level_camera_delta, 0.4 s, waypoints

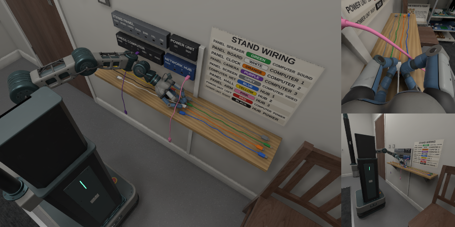R 58 888 749, 77 48 -42, -64 62 -46, 14, tips 0 -13 158, 21 0 124, 0 20 160, -19 0 160. Base. Camera 1693, 0 80 61, 100 0 0

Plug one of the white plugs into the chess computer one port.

R500501500500500500508t500500500i500500500m500508500r492500499 B500500500
